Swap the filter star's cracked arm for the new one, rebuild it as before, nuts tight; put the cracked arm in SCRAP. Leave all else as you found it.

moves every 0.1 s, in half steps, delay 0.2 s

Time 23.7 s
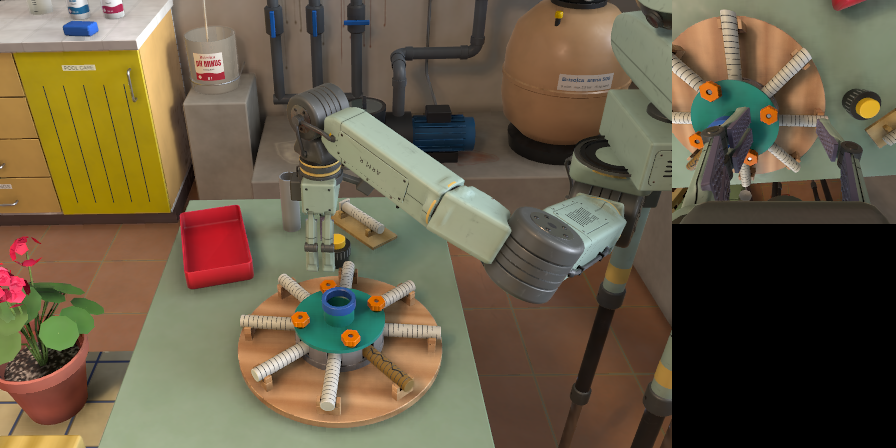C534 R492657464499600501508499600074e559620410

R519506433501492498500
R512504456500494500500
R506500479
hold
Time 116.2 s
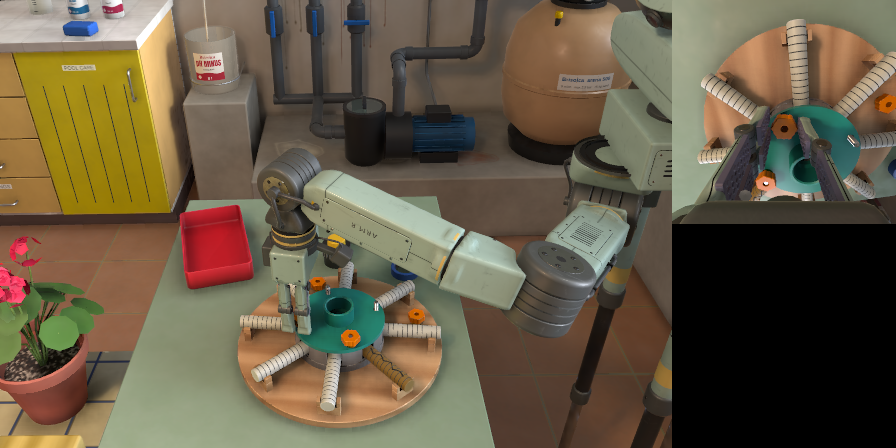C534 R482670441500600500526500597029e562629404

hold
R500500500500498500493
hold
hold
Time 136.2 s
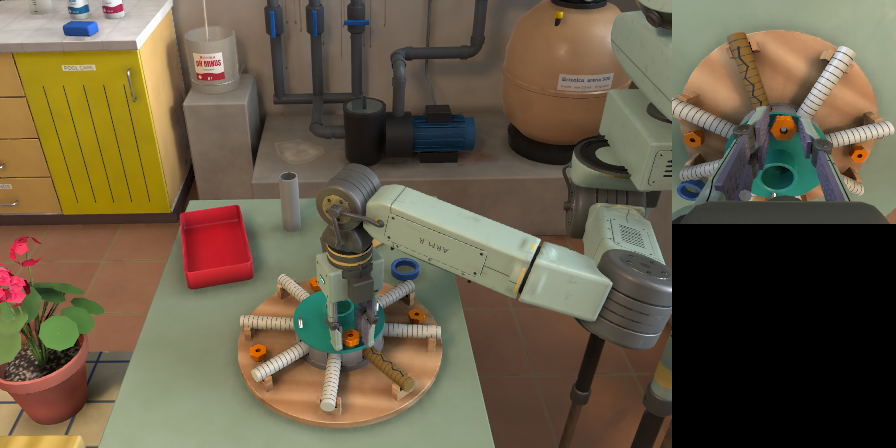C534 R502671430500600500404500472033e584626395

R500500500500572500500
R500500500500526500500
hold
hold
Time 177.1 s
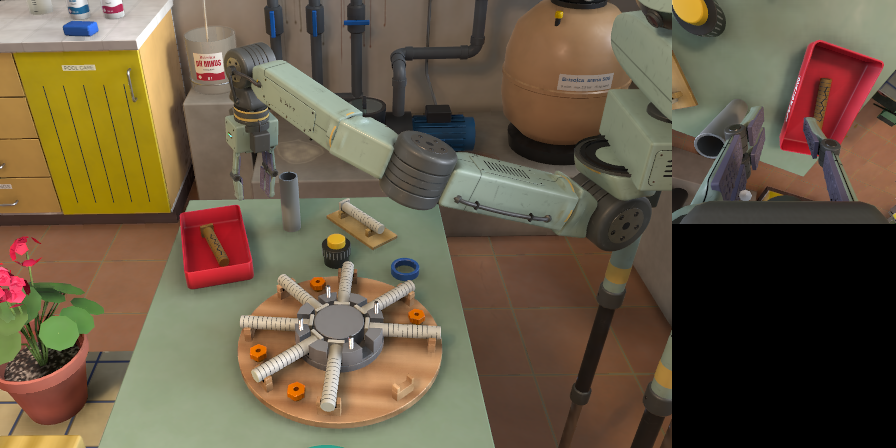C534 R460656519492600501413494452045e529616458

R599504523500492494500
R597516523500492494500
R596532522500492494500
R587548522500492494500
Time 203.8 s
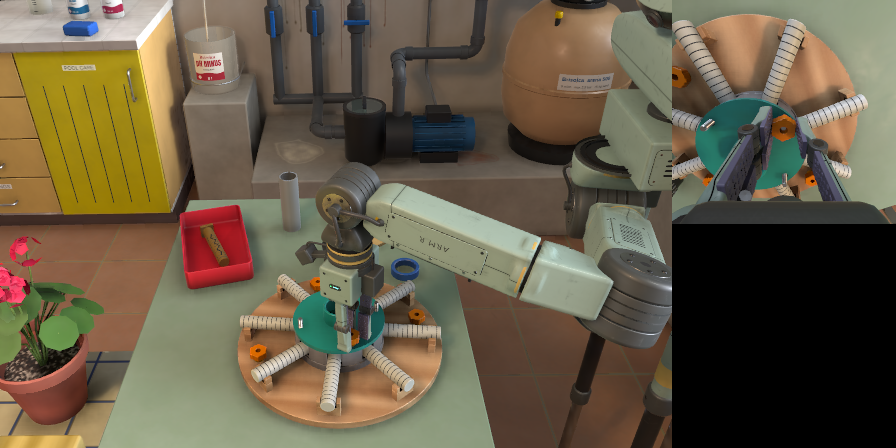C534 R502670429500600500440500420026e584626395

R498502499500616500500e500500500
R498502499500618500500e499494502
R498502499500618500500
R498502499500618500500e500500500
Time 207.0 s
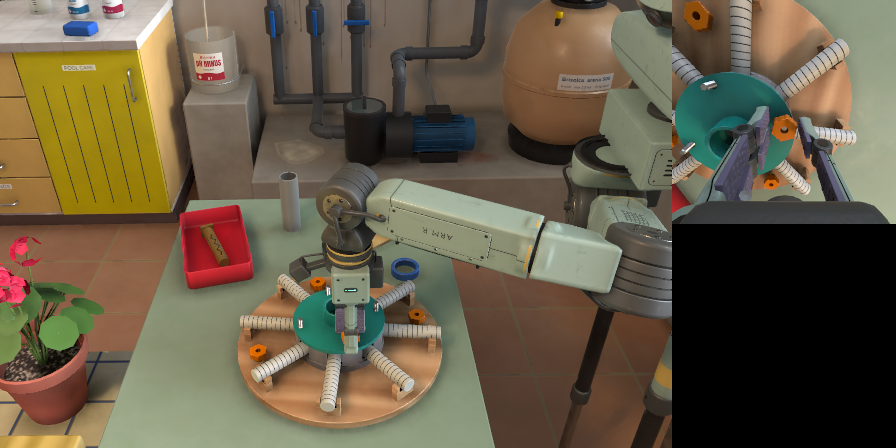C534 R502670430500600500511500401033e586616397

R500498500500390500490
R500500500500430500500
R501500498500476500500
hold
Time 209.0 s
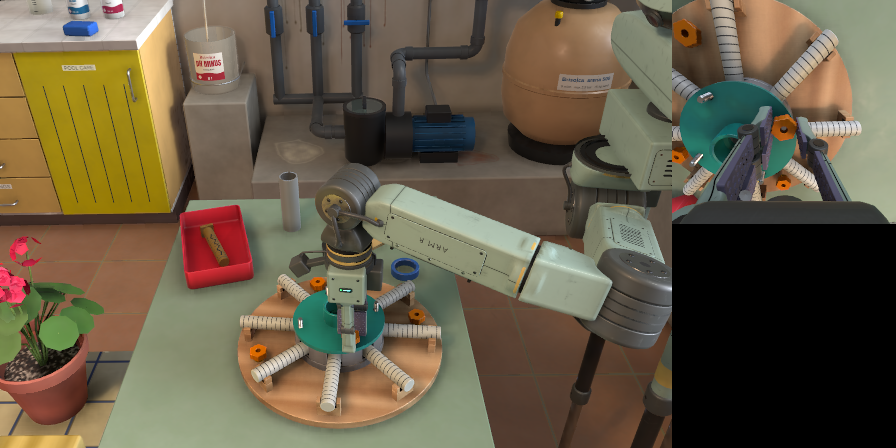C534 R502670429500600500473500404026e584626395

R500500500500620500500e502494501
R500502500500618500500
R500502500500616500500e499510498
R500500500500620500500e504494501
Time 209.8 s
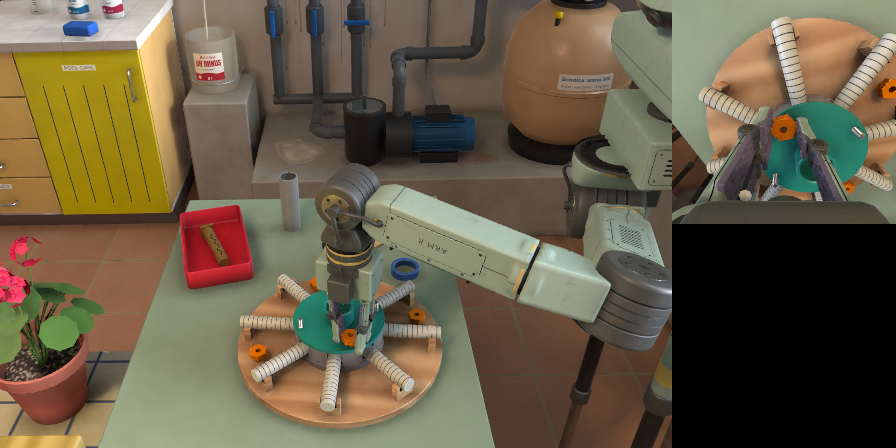C534 R502670430500600500412500548026e583626395

R500502500500618500500
R500502500500618500500
R500502500500610500510
R500502500500568500507
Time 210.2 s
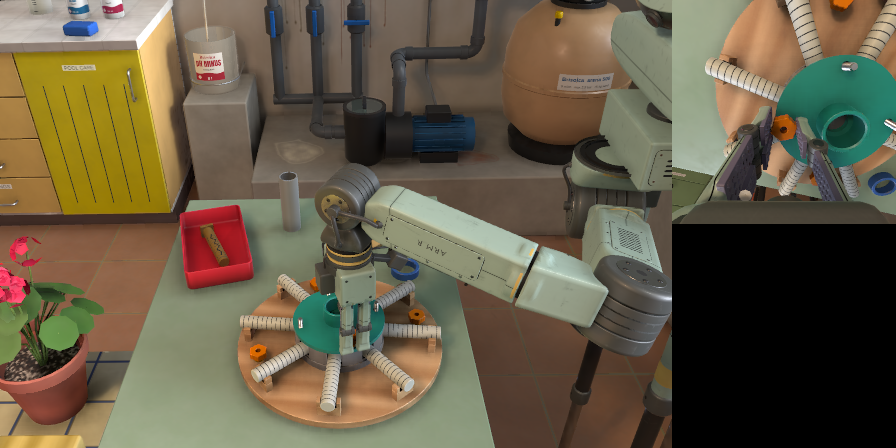C534 R502670430500600500484500599026e583628394

R500500500500524500500
hold
R500500500500492500500
R500500500500450500500
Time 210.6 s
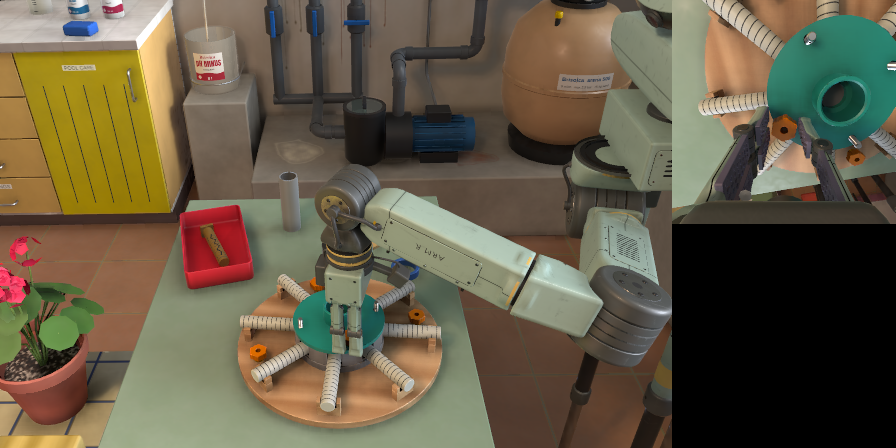C534 R502671429500600500525500597034e582632394

R500500500500404500500e510472503
R500500500500386500500
R500500500500382500500
R500500500500382500500
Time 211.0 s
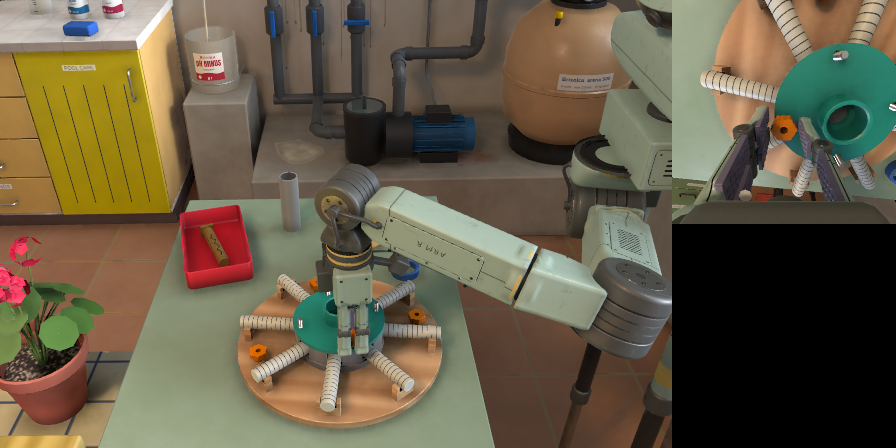C534 R502671429500600500477500597034e583629394

R500498500500382500500
R500500500500380500500
R501500498499380502500
R500500500499380502500
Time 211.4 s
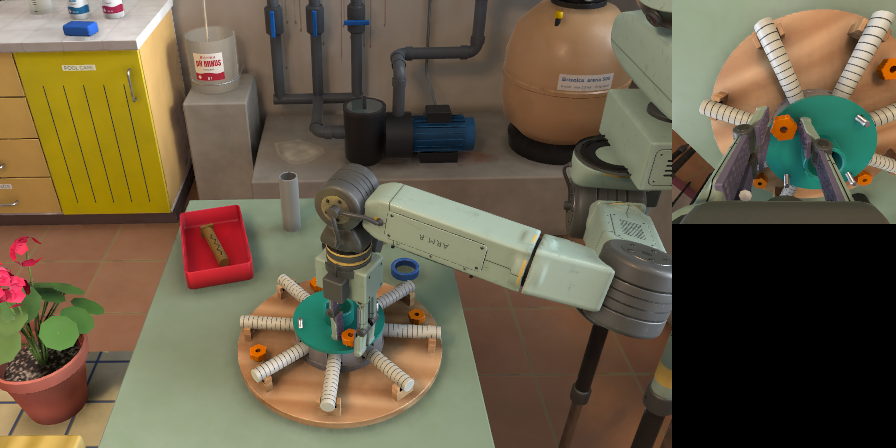C534 R502671430500600500410500543034e584622395

R500498500500382500500e503486505
R500500500500382500500
R500500500500380500500e500500500
R500498500500382500500e499506498
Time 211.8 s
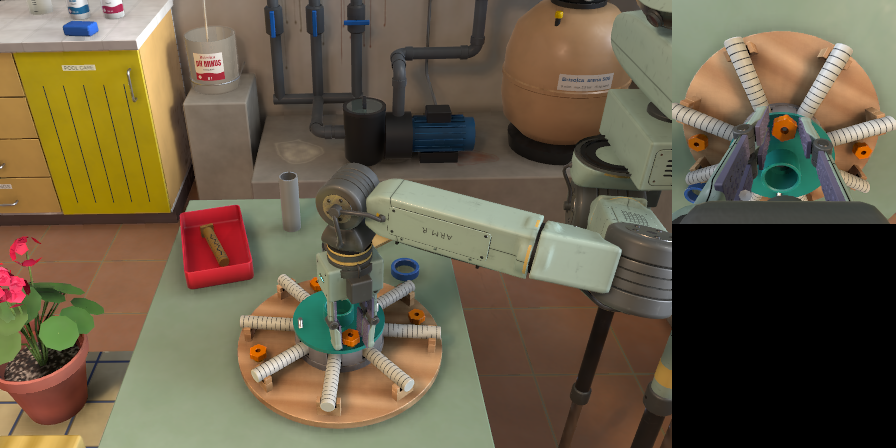C534 R502671429500600500410500456034e586617397

R500500500502380501500e502500499
R500502500500378500500e500500500
R500500500500380500500e500500500
R500500500500382500500e499506498
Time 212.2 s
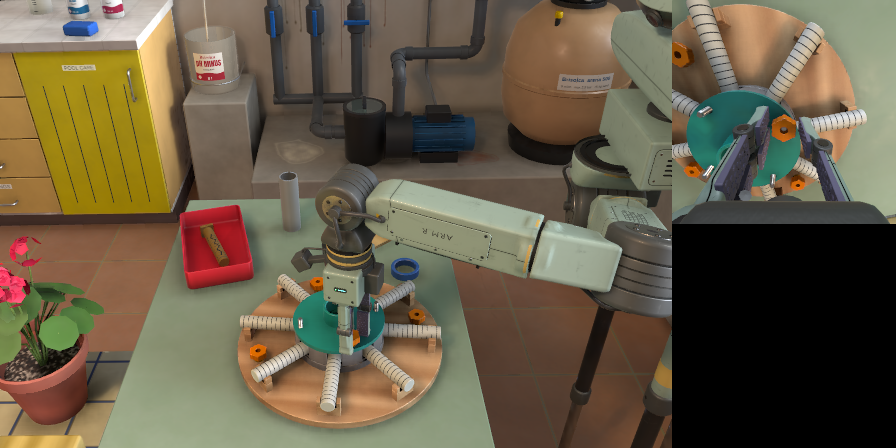C534 R502671429500600500479500402034e586616397

R500500500500382500500
R500500500500382500500e498504499
R500500500498390499490
R500500500500432500500e499496502
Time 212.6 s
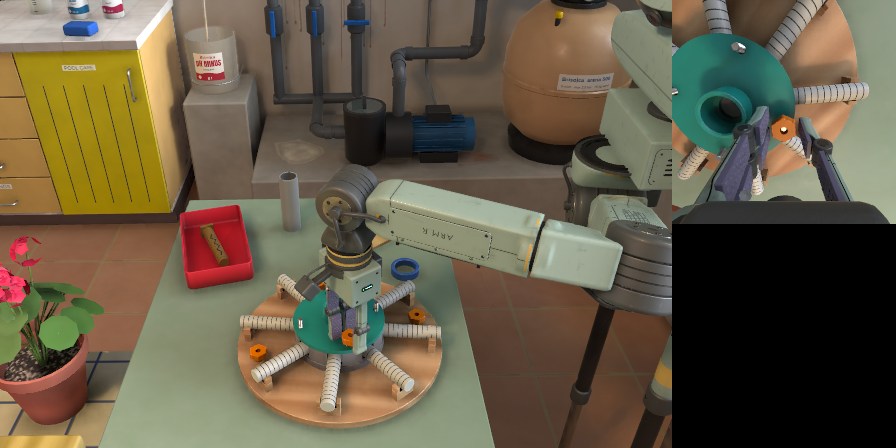C534 R502671429500600500563500422034e586616397

R500498500500476500500
R500500500
hold
hold
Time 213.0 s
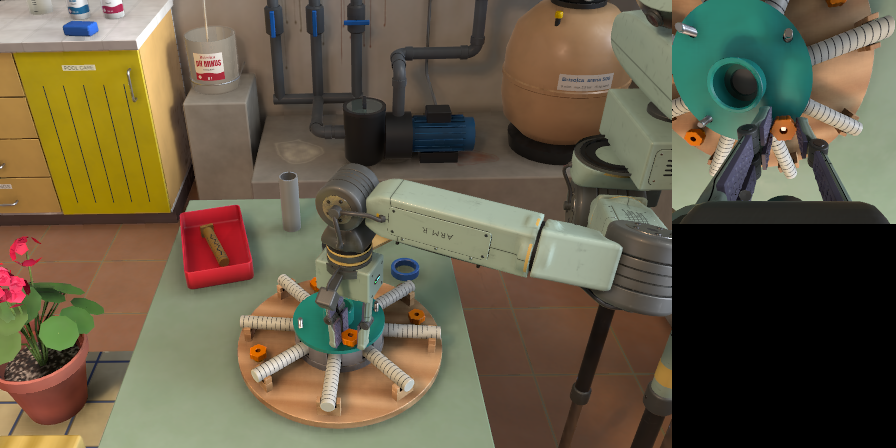C534 R502671429500600500589500455027e586616397

R500500500500500500496
hold
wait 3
R500500500500550500500
R500500500500600500500
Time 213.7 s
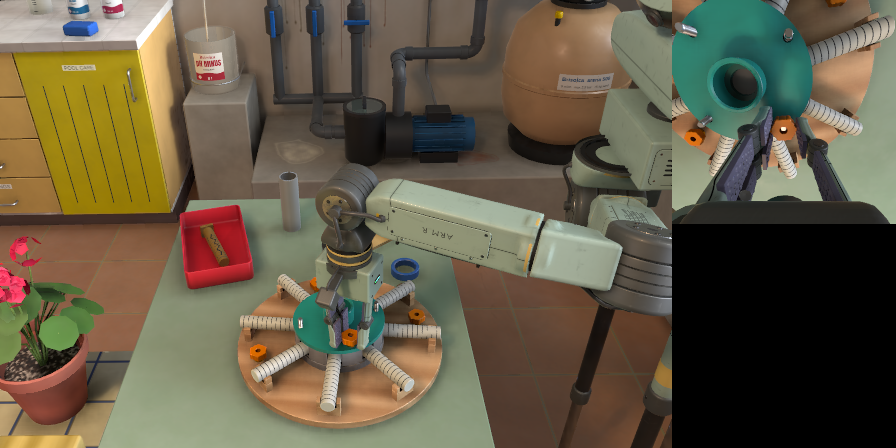C534 R502671429500600500589500455026e586616397

R500500500500618500500
R500500500500620500500
R500500500500618500500
R500500500500620500500
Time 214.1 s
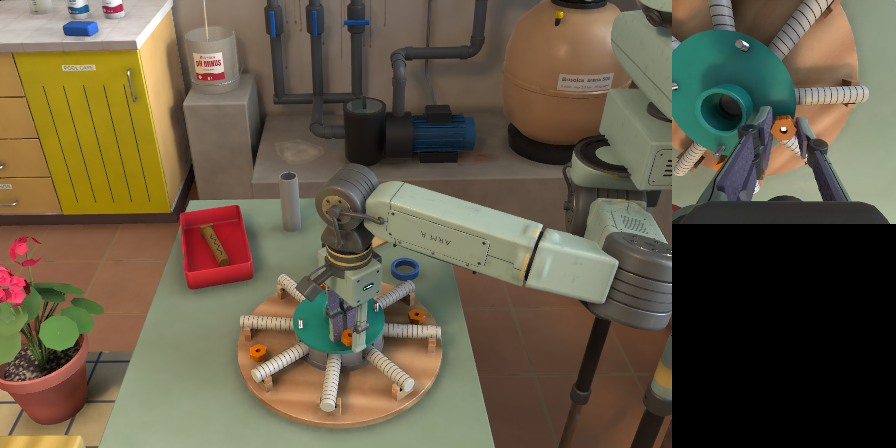C534 R502671429500600500548500413026e585621396

R500500500500620500500e499510498
R500500500500618500500e500500500
R500500500500620500500
R500500500500620500500e502498501
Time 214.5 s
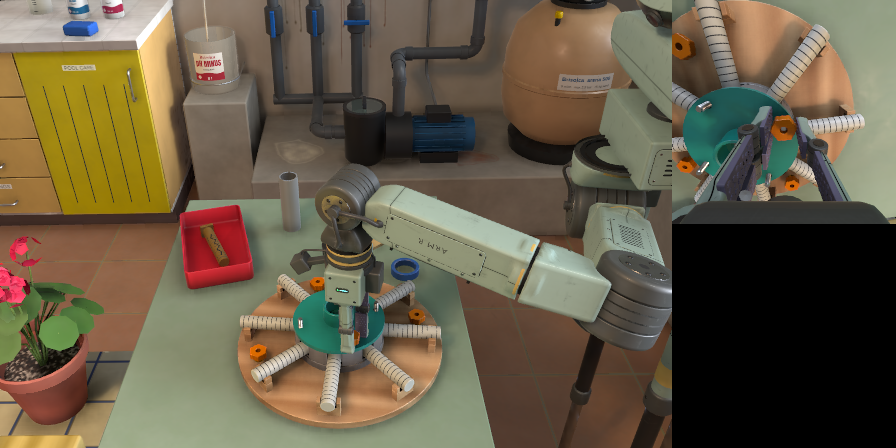C534 R502671429500600500463500407026e584626395

R502500501500622500500e502496501
R502500501500620500500
R502500501500620500500e502496501
R502500501500620500500
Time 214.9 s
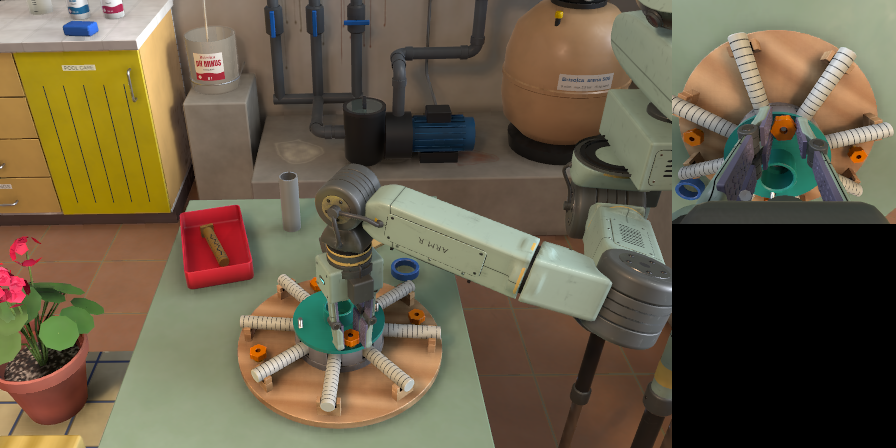C534 R502671429500600500404500471026e584626395

R500500500500620500500e498506499
R500500500500618500500e502494501
R500500500500618500500
R500500500500618500500e497514497
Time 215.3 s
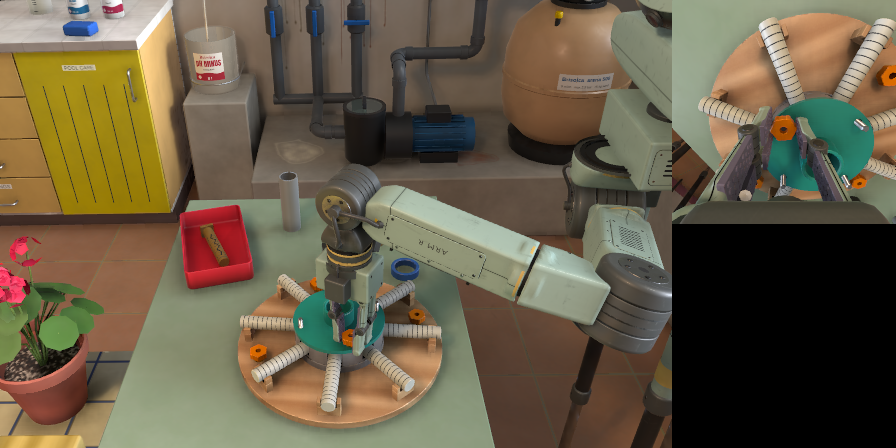C534 R502671430500600500419500558026e583627394

R500500500500616500500
R500500500500610500510
R500500500500570500507
R500502500500526500500
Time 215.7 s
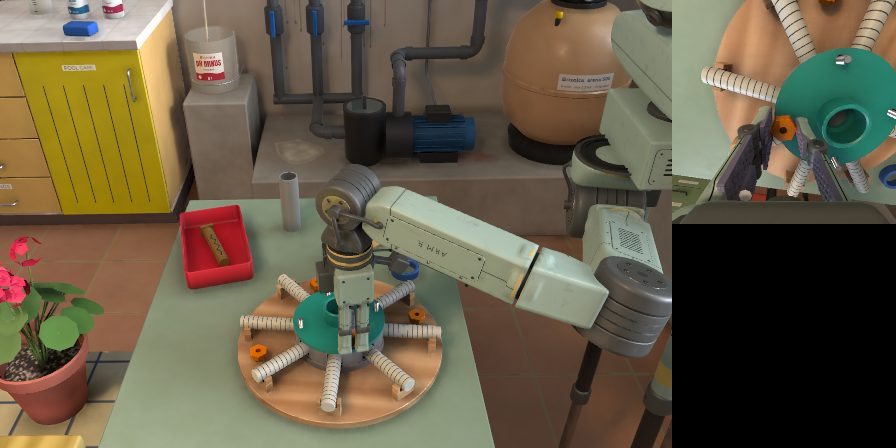C534 R502671430500600500494500600026e583629394

hold
R500500500500492500500
R500500500500450500500
R500500500500406500500
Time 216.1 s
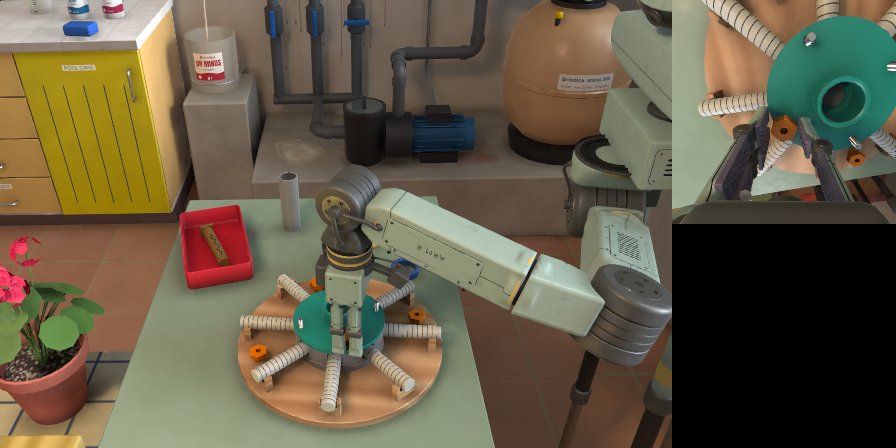C534 R502671430500600500525500597034e582631394

R500500500500384500500
R500500500500382500500
R501500498500380500500
R500498500500380500500
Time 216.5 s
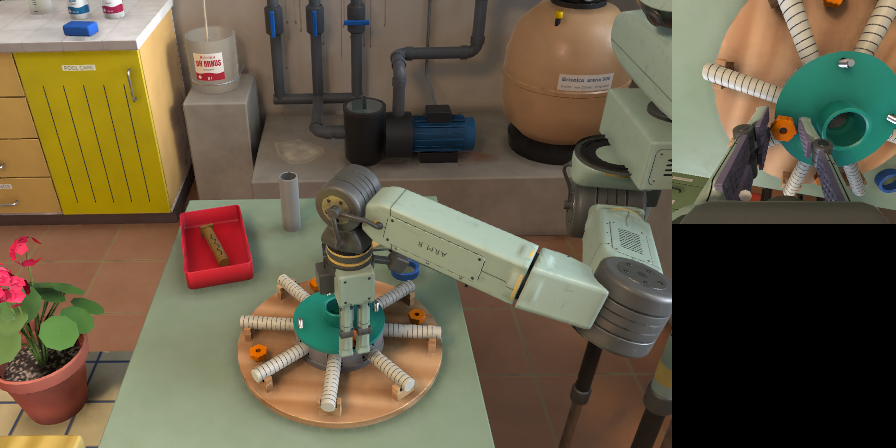C534 R502671430500600500468500595034e583628394

R500498500500382500500e510464509
R500500500500380500500
R500500500500382500500
R500500500500380500500e503488503
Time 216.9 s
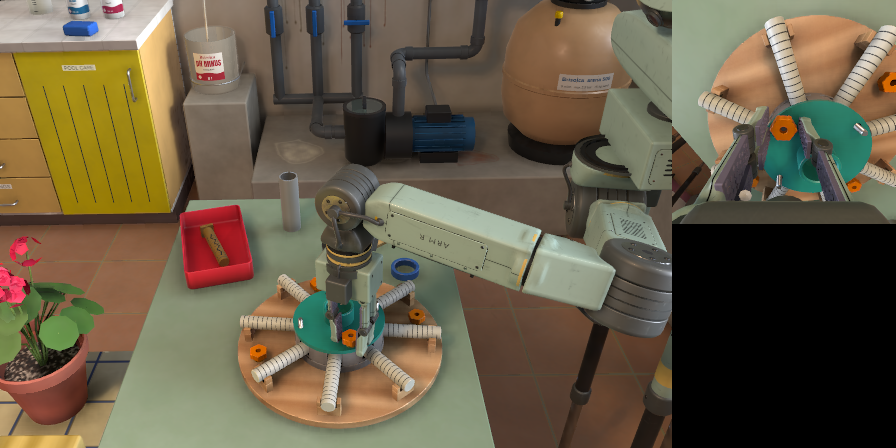C534 R502671430500600500406500533034e585621396

R500500500500380500500e502496501
R500500500499380502500e502502499
R500500500499382502500e502500499
R500500500500380500500e502496501
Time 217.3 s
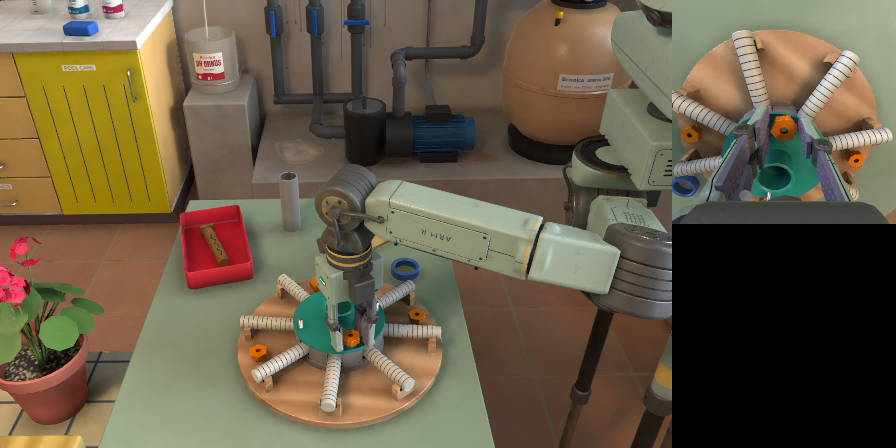C534 R502671429501600500416500446034e586617397

R500500500500380500500e500502500
R500500500500378500500
R500500500500380500500e501502498
R500498500500382500500e501502498
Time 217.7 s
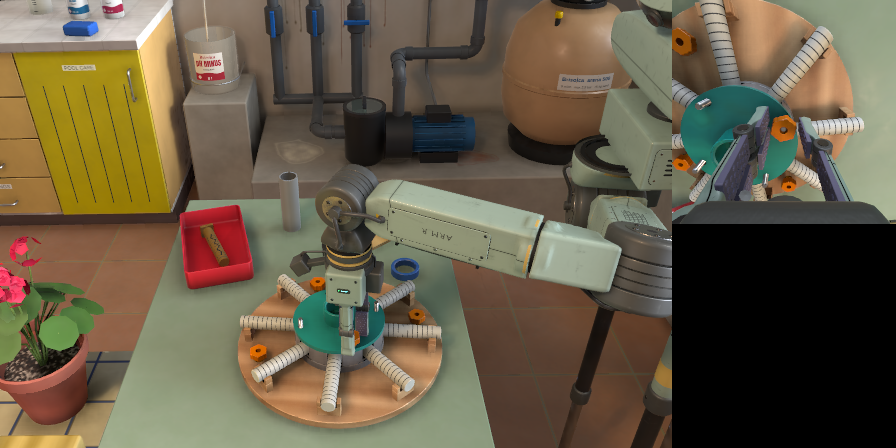C534 R502671429500600500489500401034e586617397

R500500500500380500500e499510496
R500500500500382500500
R499500502500382500500e500502500
R500500500500388500490e501506498
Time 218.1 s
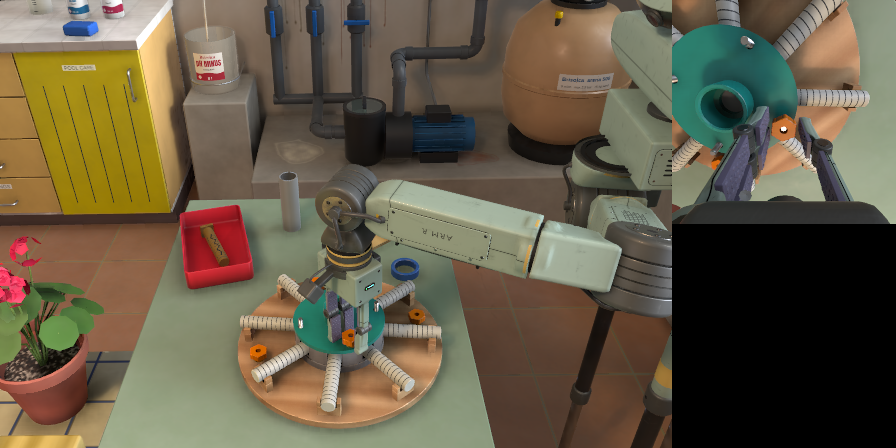C534 R502671429500600500571500430034e586617397

R500500500500430500500
R500500500500476500500
hold
R498500499500500500500
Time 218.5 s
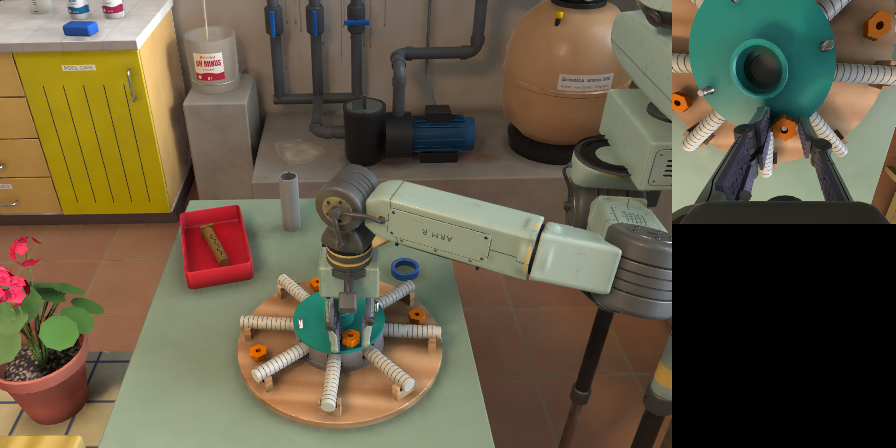C534 R502671429500600500600500496030e586617397

hold
R500500500500500500496
hold
hold
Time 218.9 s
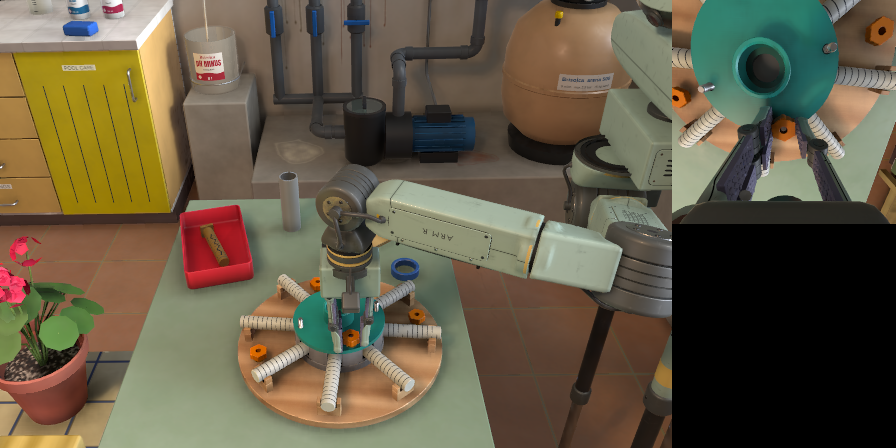C534 R502671429500600500600500498026e586616397

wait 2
R498500499500550500500
R498500499500600500500
R500500500500616500500
R500500500500620500500
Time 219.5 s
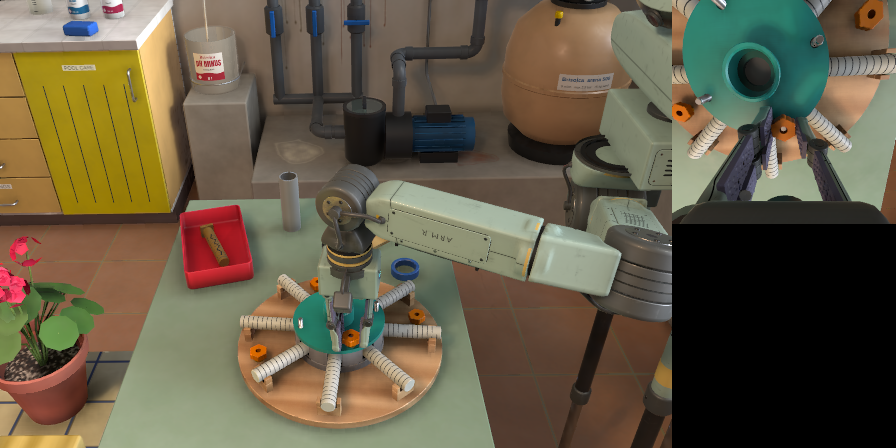C534 R502671429500600500596500473026e586618397

R500500500500618500500
R500500500500618500500
R500500500500618500500e499510498
R500500500500618500500e500502500
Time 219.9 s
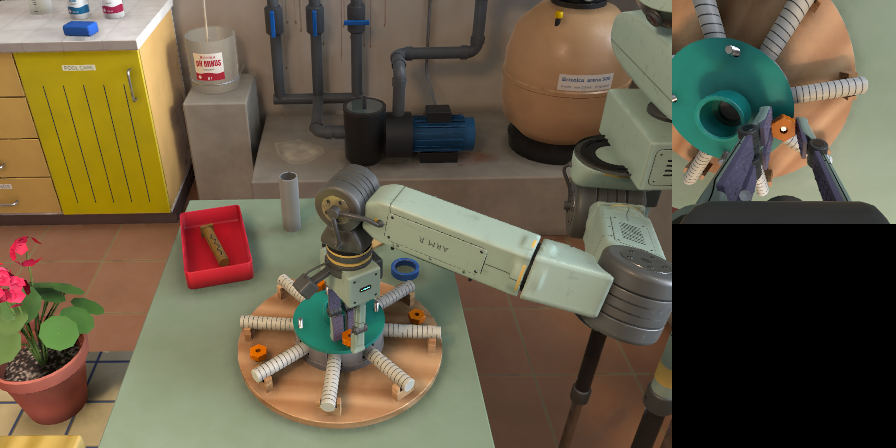C534 R502671429500600500538500408026e584624395

R500500500500620500500
R500500500500618500500e502496501
R500500500500618500500
R500500500500618500500e498504499
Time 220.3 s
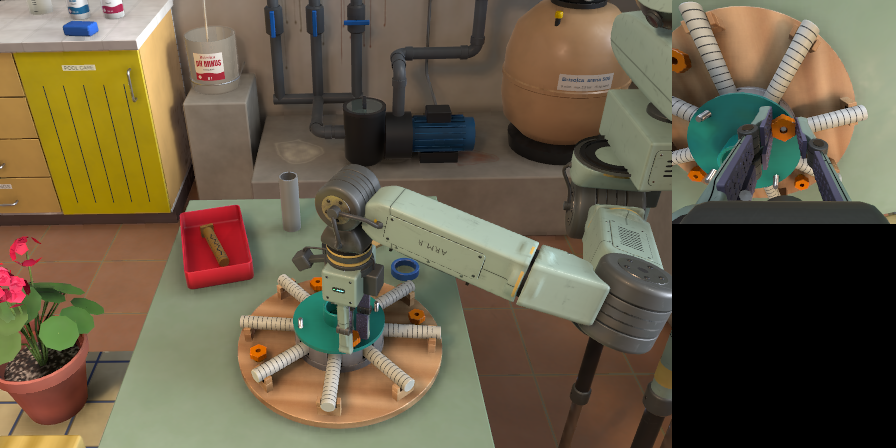C534 R502671429500600500452500412026e583627395

R500500500500618500500e504492501
R500500500500618500500
R500500500500620500500e498502499
R500500500500620500500e502494501
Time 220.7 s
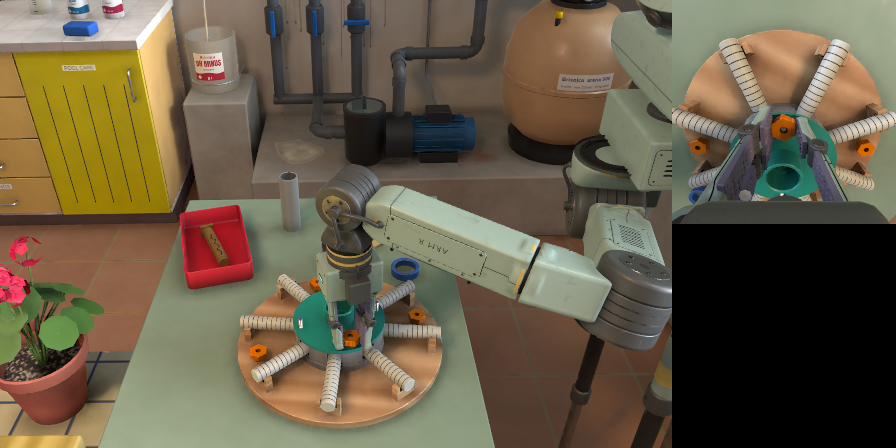C534 R502671430500600500402500483026e584626395

R500500500500618500500
R500500500500620500500e500500500
R500500500500618500500e504492501
R500500500500622500500
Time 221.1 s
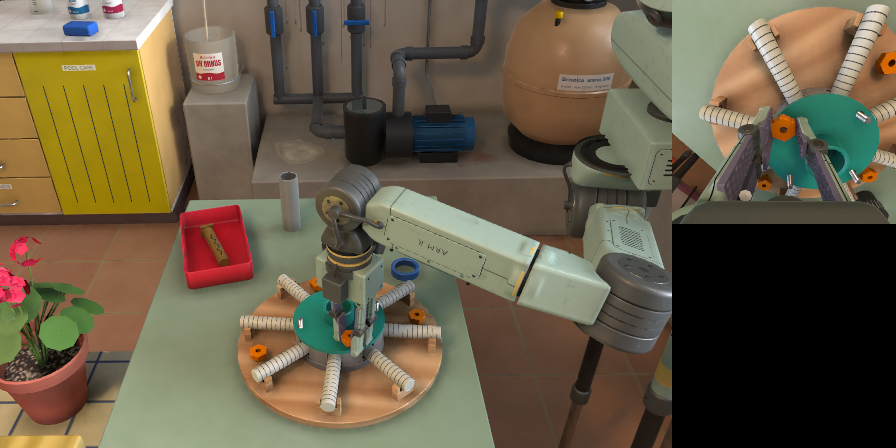C534 R502671430500600500425500566026e583627394

R501500498500620500500
R500500500500610500510
R500500500500568500507
R500502500500526500500
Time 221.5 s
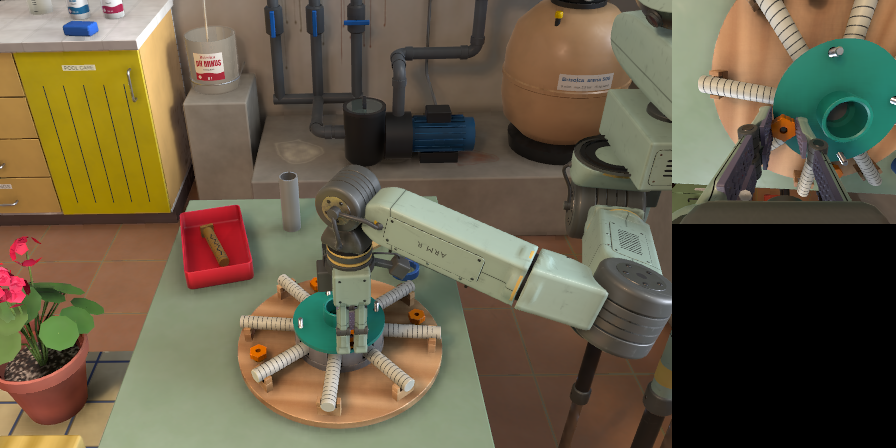C534 R502671430500600500504500600027e583629394

hold
R500500500500492500500
R500500500500450500500
R500500500500404500500
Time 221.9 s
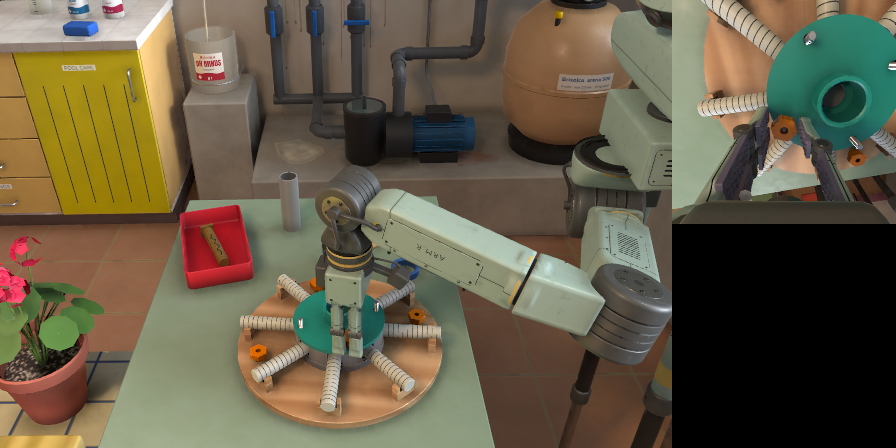C534 R502671429500600500525500597034e582631394

R500500500500384500500
R500500500500380500500e509464507
R500500500500380500500
R500498500500378500500
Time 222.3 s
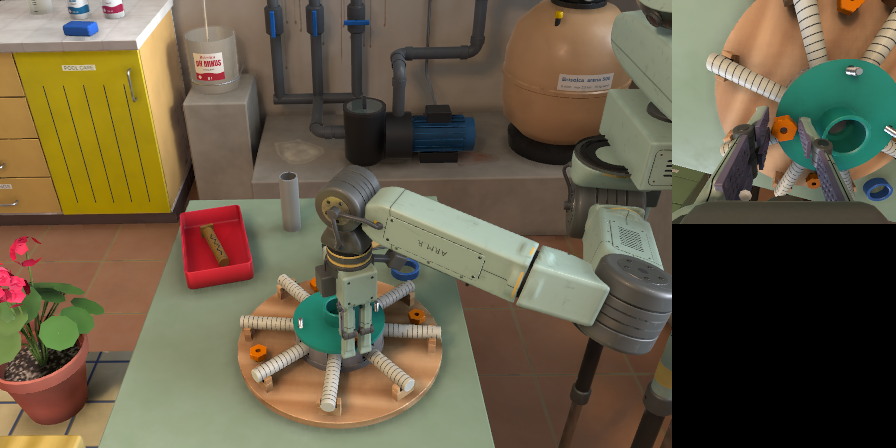C534 R502671429500600500457500590033e583627394

R500498500500382500500
R500500500500382500500
R500500500500380500500e507478506
R500500500500382500500e504494501
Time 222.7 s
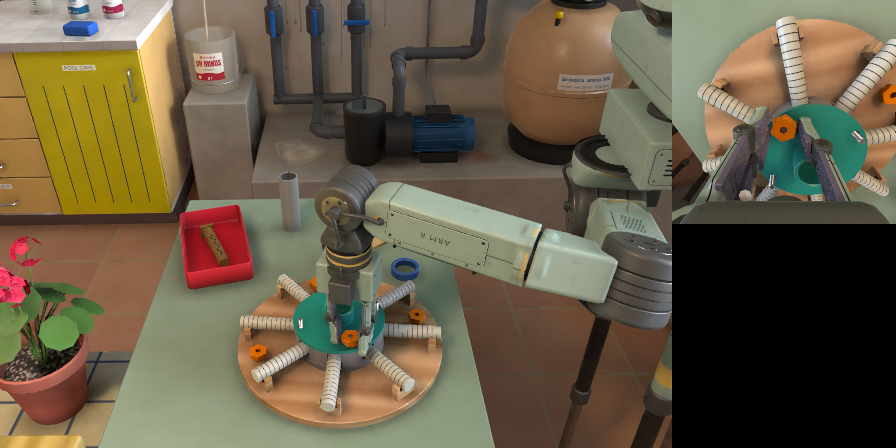C534 R502671430500600500402500521033e585620396

R500500500499380502500e504494501
R500500500499382502500e501504498
R500500500500382500500
R500500500500380500500e498504499
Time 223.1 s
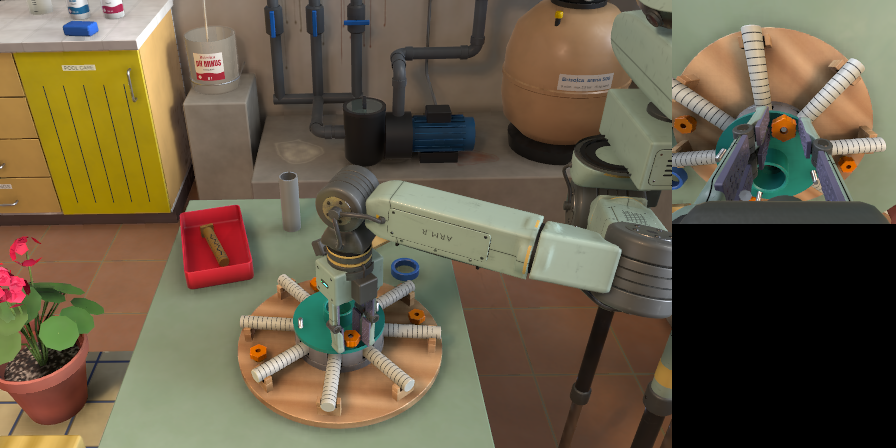C534 R502671430500600500422500438033e586617397

R500498500500380500500
R500500500500382500500e500502500
R500500500500380500500e501504498
R500502500500380500500e500500500
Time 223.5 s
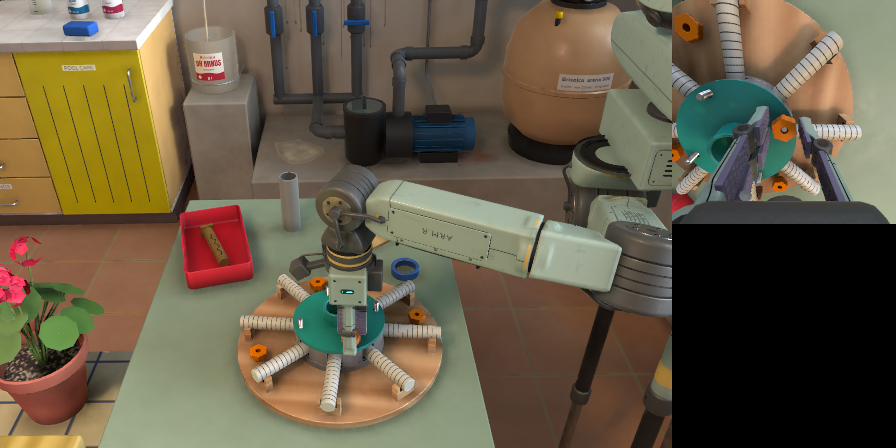C534 R502671429500600500500500400034e586616397

R500500500500384500500e500500500
R500500500500382500500e500500500
R500500500500380500500e499506498
R500500500500388500485
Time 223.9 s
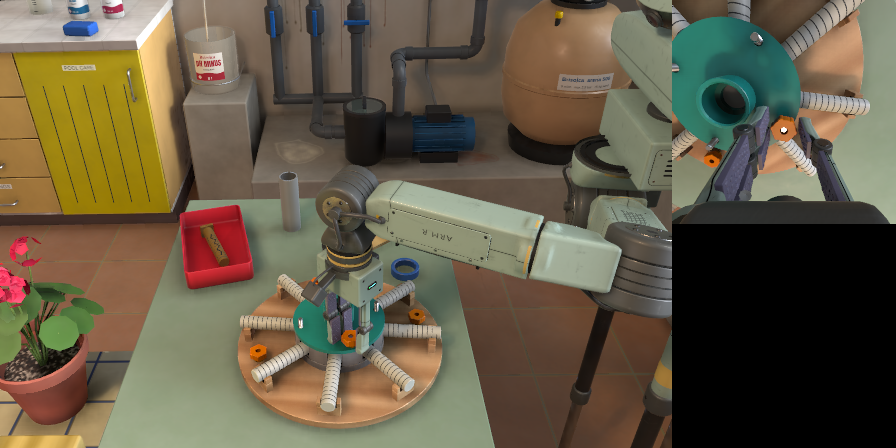C534 R502671430500600500578500438033e586617397

R500500500500428500500
hold
R500500500500496500500
hold
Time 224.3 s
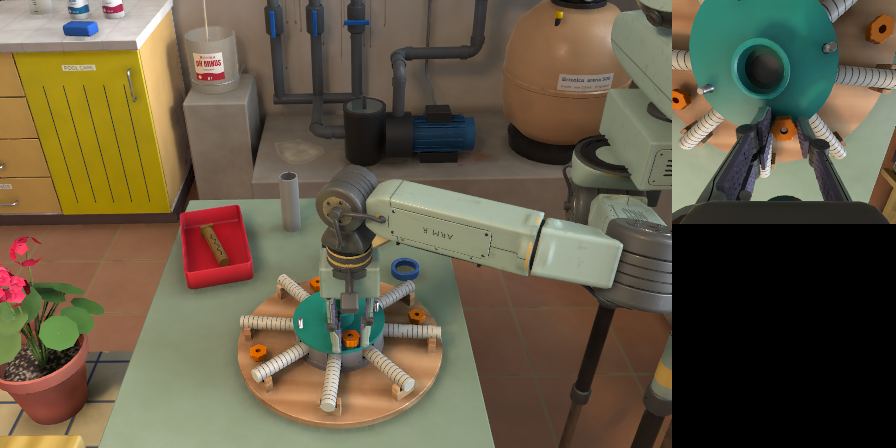C534 R502671429500600500600500498027e586615398

hold
hold
R500500500500500500490
hold
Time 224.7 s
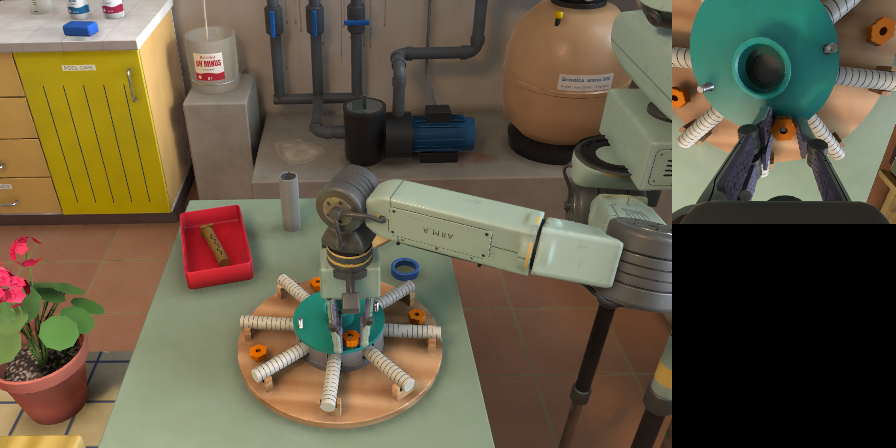C534 R502671429500600500600500498026e586615398

hold
hold
hold
R498500499500528500500
R498500499500556500500
